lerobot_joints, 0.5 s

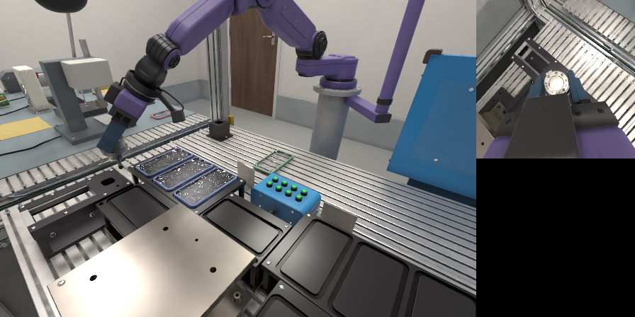R joints -14 -26 59 60 -41 33 63, 661 371 171, 63 6 -77, 9 -100 0, 47. Camera 420 839 387, -6 -86 -51, -100 7 0
{"j1.pos": -13.7, "j2.pos": -25.9, "j3.pos": 59.5, "j4.pos": 59.6, "j5.pos": -40.6, "j6.pos": 33.4, "j7.pos": 63.4, "grip.pos": 50}

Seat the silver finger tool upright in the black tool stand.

{"j1.pos": -18.4, "j2.pos": -20.2, "j3.pos": 68.2, "j4.pos": 45.2, "j5.pos": -35.8, "j6.pos": 36.7, "j7.pos": 56.3, "grip.pos": 39}
